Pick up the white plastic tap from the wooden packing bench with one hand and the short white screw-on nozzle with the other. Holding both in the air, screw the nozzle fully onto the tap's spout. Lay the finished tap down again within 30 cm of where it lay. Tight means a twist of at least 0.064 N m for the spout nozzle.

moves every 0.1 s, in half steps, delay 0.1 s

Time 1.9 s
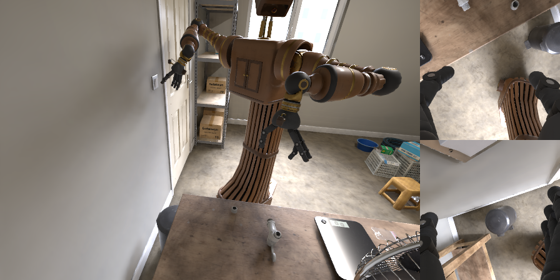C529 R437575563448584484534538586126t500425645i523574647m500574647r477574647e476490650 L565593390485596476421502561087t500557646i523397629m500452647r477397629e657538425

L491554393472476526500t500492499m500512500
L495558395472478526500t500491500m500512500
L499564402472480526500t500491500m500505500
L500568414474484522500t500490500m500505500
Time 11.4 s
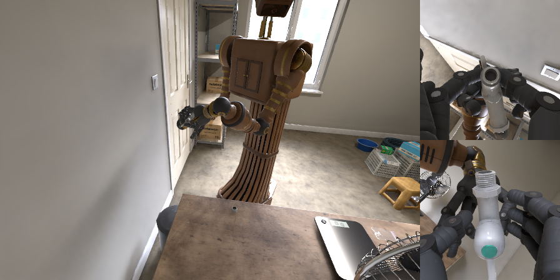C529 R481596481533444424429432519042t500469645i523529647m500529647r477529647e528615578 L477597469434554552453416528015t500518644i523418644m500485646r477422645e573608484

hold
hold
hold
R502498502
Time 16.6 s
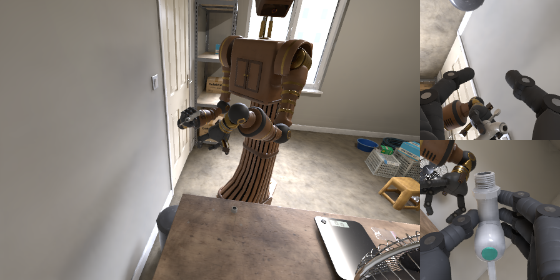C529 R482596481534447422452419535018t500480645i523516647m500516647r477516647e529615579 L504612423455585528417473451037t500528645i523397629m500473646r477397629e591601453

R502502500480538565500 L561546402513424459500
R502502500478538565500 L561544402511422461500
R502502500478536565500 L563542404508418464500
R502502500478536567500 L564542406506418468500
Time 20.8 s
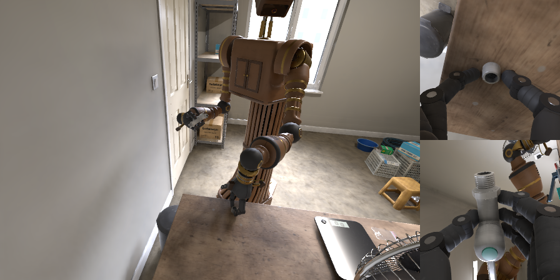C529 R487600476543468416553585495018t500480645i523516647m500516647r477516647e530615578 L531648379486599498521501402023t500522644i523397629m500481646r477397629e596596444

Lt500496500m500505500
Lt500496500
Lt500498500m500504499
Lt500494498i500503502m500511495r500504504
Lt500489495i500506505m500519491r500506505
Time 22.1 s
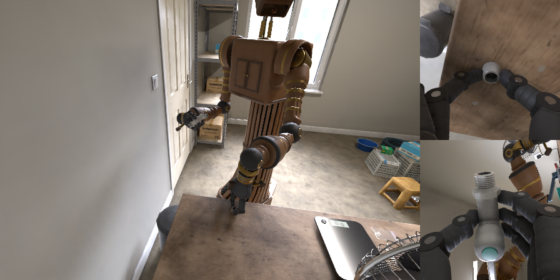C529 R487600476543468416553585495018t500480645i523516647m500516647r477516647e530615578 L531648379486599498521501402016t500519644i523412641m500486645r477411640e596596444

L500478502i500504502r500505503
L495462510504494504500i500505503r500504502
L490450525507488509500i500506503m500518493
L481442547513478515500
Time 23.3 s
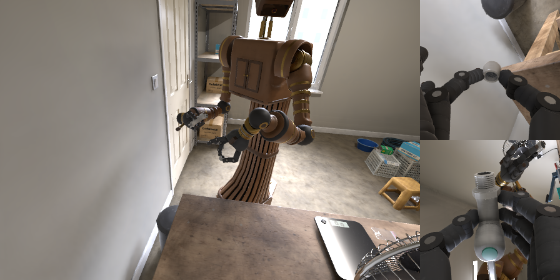C529 R487600476543468416553585495018t500480645i523516647m500516647r477516647e530615578 L518610424447582523557554439015t500519644i523423645m500486646r477422645e616600448

L485422607545470519500
L487422607549472517500
L491422608553474516500
L491428604551476511500
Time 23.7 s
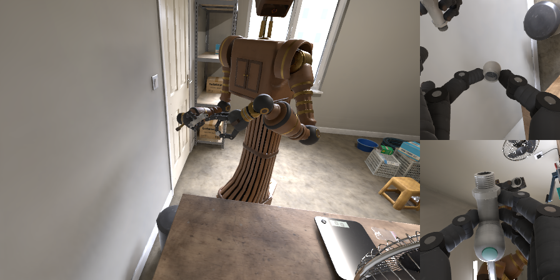C529 R487600476543468416553585495018t500480645i523516647m500516647r477516647e530615578 L515593448432564535559577475015t500519644i523423645m500486646r477422645e623601451

L492438594547480509500
R500500502 L487460577540486505500
L478486557526492500500
L474502536516494499500
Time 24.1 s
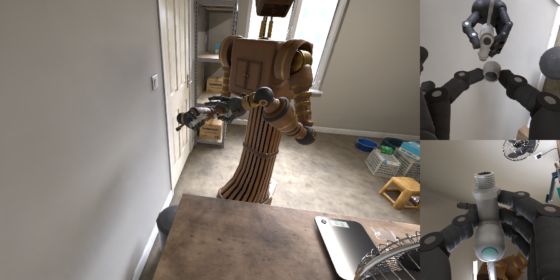C529 R488600476543468416552585495018t500480645i523516647m500516647r477516647e530615578 L512584465426551543558581505015t500519644i523423645m500486646r477422645e619607461

L476510522508496499500
L485510513
hold
L502500500500500500500
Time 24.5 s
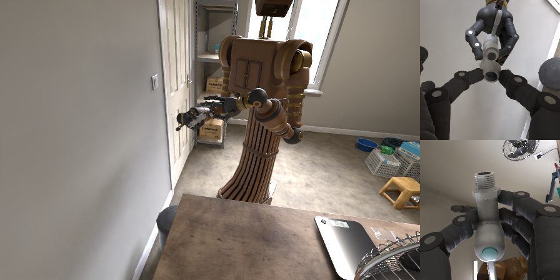C529 R487600476543468416553585495018t500480645i523516647m500516647r477516647e530615578 L508585468425550544559580509015t500519644i523423645m500486646r477422645e612611469

hold
hold
Ri500488496r500486494 L493502508500494498500
L489506515500488498500
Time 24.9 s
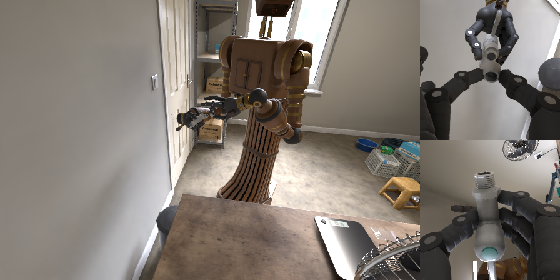C529 R487600476543468416553585495018t500480645i523516647m500516647r477516647e530615578 L508586468425550543559580510015t500519644i523423645m500486646r477422645e611612471

L487508519500484498500
L487508519498482498500
L489506515498484500500
L493504510500490500500
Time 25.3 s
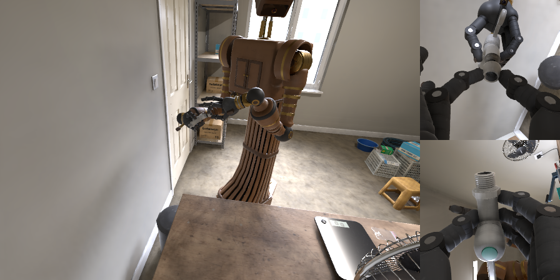C529 R487600476543468416553585495018t500480645i523516647m500516647r477516647e530615578 L505588472421551533558580517015t500519644i523423645m500486646r477422645e605616487

L498502504500494498500
hold
hold
hold
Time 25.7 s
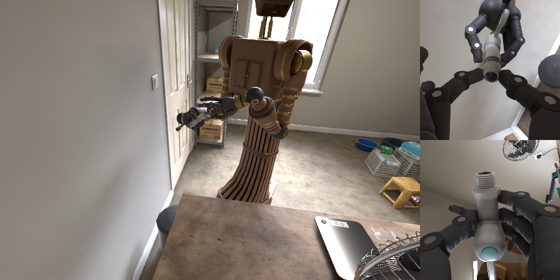C529 R487600476543468416553585495018t500480645i523516647m500516647r477516647e530615578 L505588472420552531558579518015t500519644i523423645m500486646r477422645e603616490

hold
hold
L500500502
hold
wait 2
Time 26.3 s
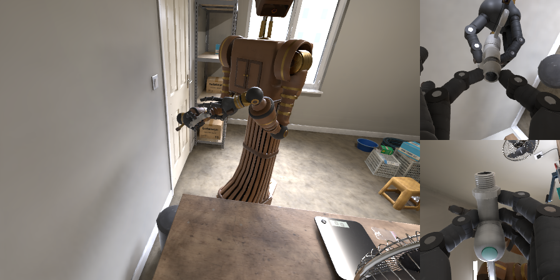C529 R487600476543468416553585495018t500480645i523516647m500516647r477516647e530615578 L505588472420552531558579518015t500519644i523423645m500486646r477422645e602616491

L496500502
L494502502
L494502502
L496502500
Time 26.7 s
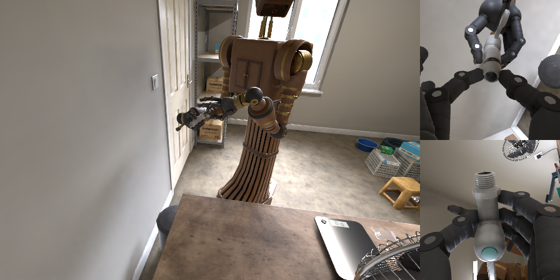C529 R487600476543468416553585495018t500480645i523516647m500516647r477516647e530615578 L504588473420552531558579518015t500519644i523423645m500486646r477422645e601616492

L498504498
L498504498
hold
L496498500502502502500
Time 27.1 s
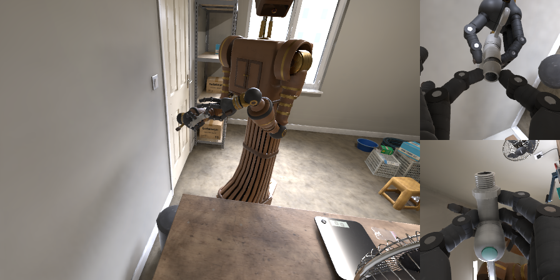C529 R487600476543468416553585495018t500480645i523516647m500516647r477516647e530615578 L503589472420552531558579518015t500519644i523423645m500486646r477422645e601616493

L496498500506506502500
L500502500510512503500
L500504500512514503500
L498502498510512503500
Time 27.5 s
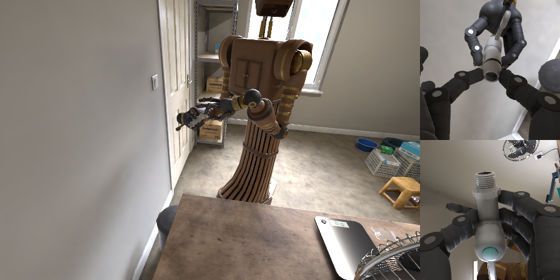C529 R487600476543468416553585495018t500480645i523516647m500516647r477516647e530615578 L503589473422549538558579519015t500519644i523423645m500486646r477422645e604616486

L498500500506508502500
L498500504
hold
hold
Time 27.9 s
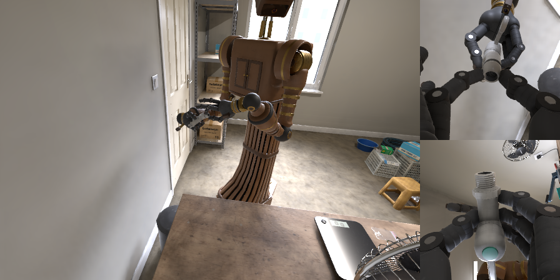C529 R487600476543468416553585495018t500480645i523516647m500516647r477516646e529615578 L502589473423546544558579519015t500519644i523423645m500486646r477422645e604615483

hold
hold
R502500498504498498500 L500500500472518522500
R504500500508494495500 L498500502445538544500
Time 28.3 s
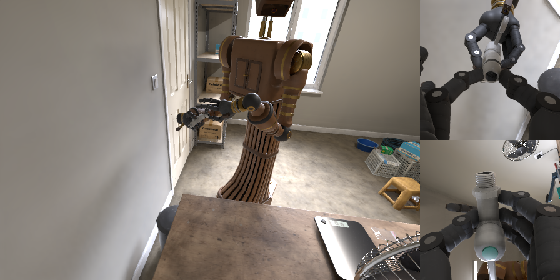C529 R487600476543468416553585495018t500480645i523516647m500516647r477516646e529615578 L503589473423546544557581516015t500519644i523423645m500486646r477422645e606615483

R504500500511492493500 L498500502434544552500
R504500500511494493500 L500500500432544554500
R504500498509494493500 L498502500432546554500
R504502500509494493500 L498502500432546554500
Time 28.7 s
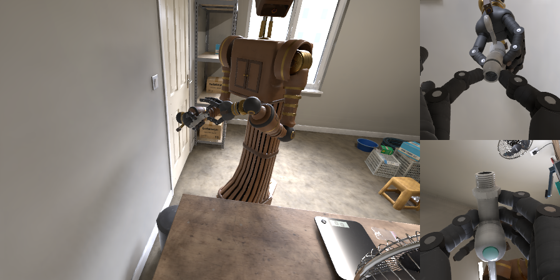C529 R488601476546472416557582504018t500480645i523516647m500516647r477516646e529615578 L503589473422538550518590459015t500519644i523423645m500486646r477422645e609615480

R502500500511492493500 L498502500432546554500
R504500500511492493500 L498500500434546554500
R504500500511494493500 L498500500434546554500
R504500500511494493500 L498500500432546554500
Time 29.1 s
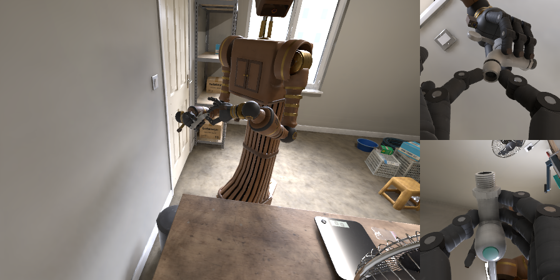C529 R488601476549475416562578513018t500480645i523517647m500516647r477516646e528615578 L502589473426533559465556425015t500518644i523423645m500486646r477422645e608614476

R504500502509492493500 L498500502430546555500
R504502502509492493500 L498500502428546557500
R504502502511492493500 L498500502426548557500
R504500500513492493500 L498500500426550557500
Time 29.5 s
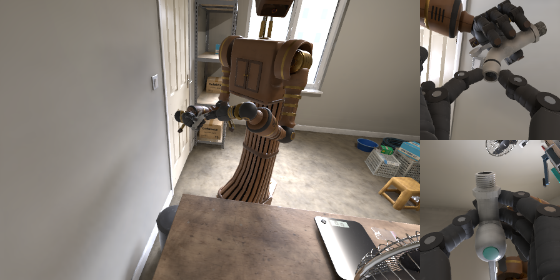C529 R489602477551478417565573521018t500480645i523517647m500516647r477516646e526615578 L503589473433536565428492431015t500518644i523423645m500486646r477422645e603613474

R504500500511492493500i500486495r500487496 L498500500426550557500
R504502502511492493500 L498500502426550559500
R504502502511492493500 L498500502426550559500
R504500502511494493500 L498500502426548557500
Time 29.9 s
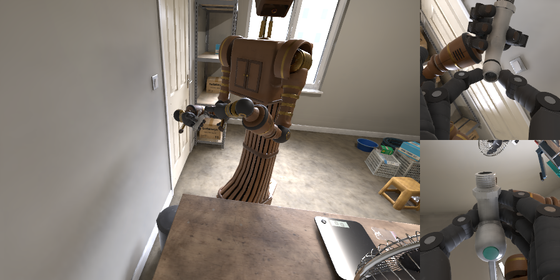C529 R489602477555482419568567531018t500480645i523516647m500516647r477516647e525615577 L503589473441545567428433481015t500518644i523423645m500486646r477422645e596612473

R506500502511494493500 L498498502426548557500
R506500502511492491500 L500498502426550559500
R506500500511492491500 L500500502426550559500
R504502500511492493500 L500500502426550559500
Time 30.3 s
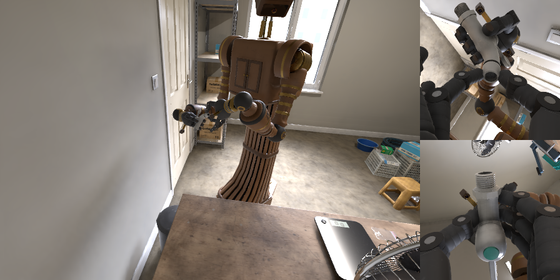C529 R490603477558484420570559539018t500480645i523516647m500516647r477516647e524614577 L503589473442554561469416545015t500518644i523423645m500486646r477422645e591612475

R504500500511492493500 L500500502428548557500
R504500502511494493500 L500500502430548555500
R504500500506496496500 L500500502430548555500
R502498500 L500500502430548555500
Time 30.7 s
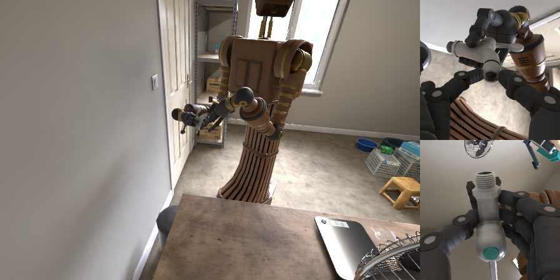C529 R490603478561487422571552547018t500480645i523516647m500516647r477516647e522614576 L503590473438559552524451584015t500518644i523423645m500486646r477422645e591613480

L500500502430546555500
L500502502430546557500
L500502502430548557500
L500502502430548555500
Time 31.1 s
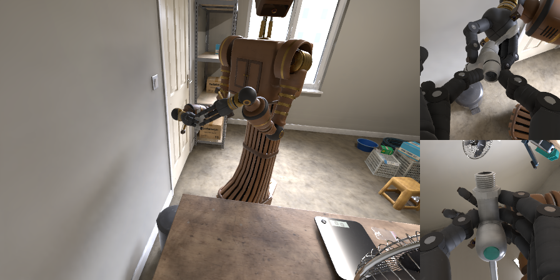C529 R490603478562487422571552548018t500481645i523516647m500516647r477516647e522614576 L502590473430556545562515577015t500518644i523423645m500486646r477422645e596615484

L500500500441540546500
L500500500466522526500
hold
hold
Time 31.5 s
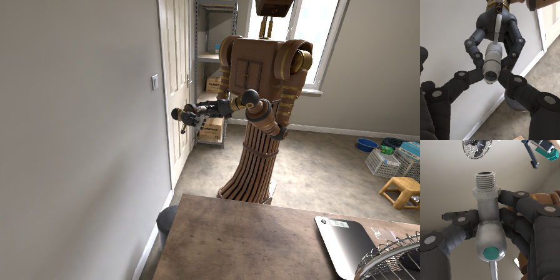C529 R491603478562487422571552548018t500481645i523516647m500516647r477516647e522614576 L502590473426551543567555549015t500518644i523423645m500486646r477422645e600615485

Lt500489496m500515494
Lt500496499m500506498
Lt500501500m500499500
Lt500502500m500498500
Lt500503500m500497500
Lt500504500m500497500
Lt500507500i500490495m500493500r500490495
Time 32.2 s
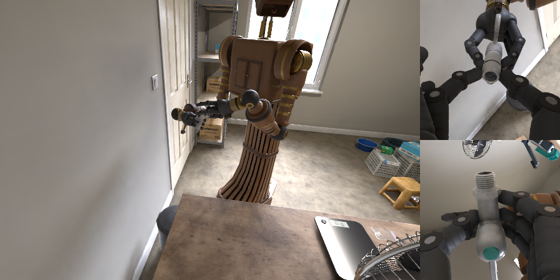C529 R491603478562487422571552547018t500481645i523516647m500516647r477516647e522614576 L502590473426551543567555550021t500521644i523423645m500482646r477422645e600615485

Li500486493r500486492
Rr500486494 Lt500503500i500483490r500486492
Li500488492r500487491
L500500500502498498500i500490493r500490493
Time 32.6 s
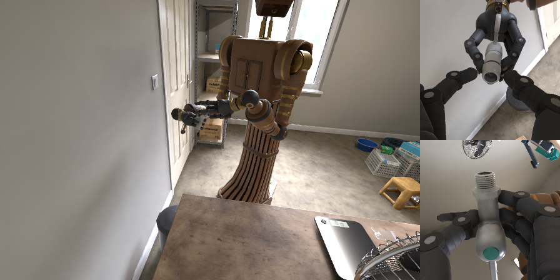C529 R491603478562487422571552548018t500481645i523516647m500516647r477516647e522614576 L502590473426551543567555550032t500526644i523406636m500477646r477407637e600615485

L500500500527484486500t500499501i500493495r500492494
L500500500558466468500i500494496r500495496
L500500500573456459500i500497497r500496497
L500500500577452455500i500498498
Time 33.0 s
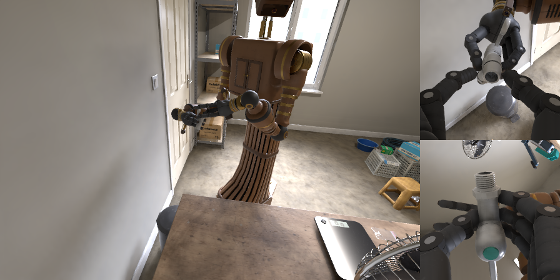C529 R491603478562487422571552548018t500481645i523516647m500516647r477516647e522614576 L502590473427551545561519577031t500526645i523399630m500476646r477399630e600615483

L500500502577452453500
L500500502577454453500
L500500502577454453500
L500500500575454451500
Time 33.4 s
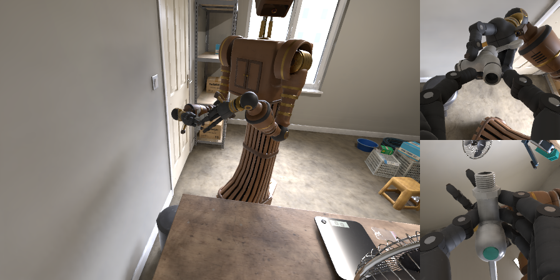C529 R491603478562487422571552548018t500481645i523516647m500516647r477516647e522614576 L502590473428549549525453585031t500525645i523398629m500476646r477397629e600615482

L500500500575454451500
L500500500576454449500
L502498502576454449500
L500498502574454449500
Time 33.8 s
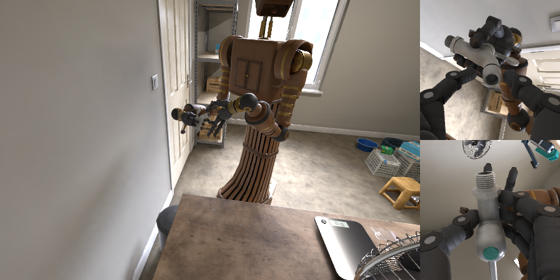C529 R491603478562487422571552548018t500481645i523516647m500516647r477516647e522614576 L502590473429548552475414545031t500525645i523398629m500476646r477397629e600614480

L500500502574456447500
L500498502574456447500
L502498500572454447500
L502500500570452445500
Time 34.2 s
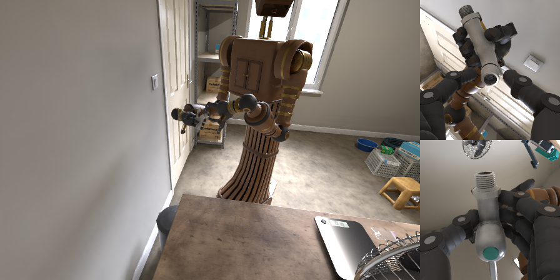C529 R491603478562487422571552548018t500481645i523516647m500516647r477516647e522614576 L502590474431547554436425483031t500525645i523398629m500476646r477397629e600614479

L500500502572452445500
L500498502572452447500
L500498502570452447500
L500498500570452445500
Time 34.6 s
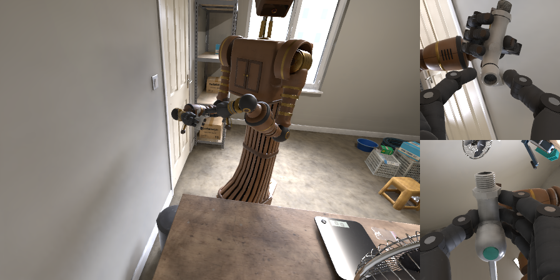C529 R491603478562487422571552548018t500481645i523516647m500516647r477516647e522614576 L502590474430547554431479431031t500525645i523398629m500476646r477397629e600614480

L500498500572452445500
L500500500572452445500
L500500500570452445500
L500498500570452447500
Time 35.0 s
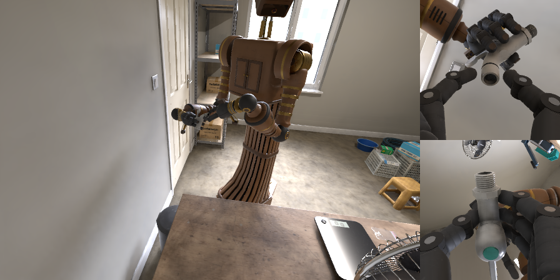C529 R491603478562487422571552548018t500481645i523516647m500516647r477516647e522614576 L502590474431548554466544417031t500525645i523398629m500476646r477397629e599614479

L500498500570452447500
L500498500572452445500
L500498500572452445500
L500500500572452447500
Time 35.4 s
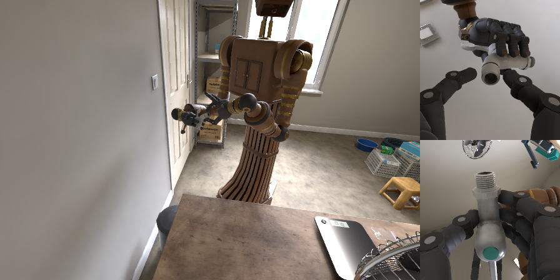C529 R491603478562487422571552548018t500481645i523516647m500516647r477516647e522614576 L502590474431548554519585450031t500525645i523398629m500476646r477397629e599614479

L500500500570452447500
L500500500570452445500
L500498500566454448500
L500498500542472469500
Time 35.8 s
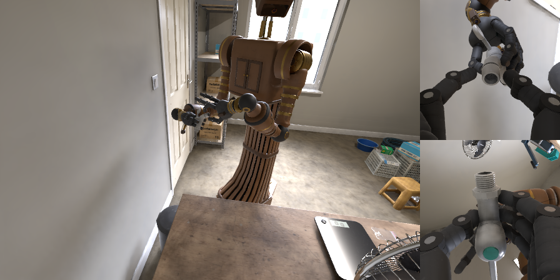C529 R491603478562487422571552548018t500481645i523516647m500516647r477516647e522614576 L502590474431548554562578510031t500525645i523398629m500476646r477397629e599614479

hold
hold
hold
L502500502500500500500t500491500m500508500
Lt500497499m500502499
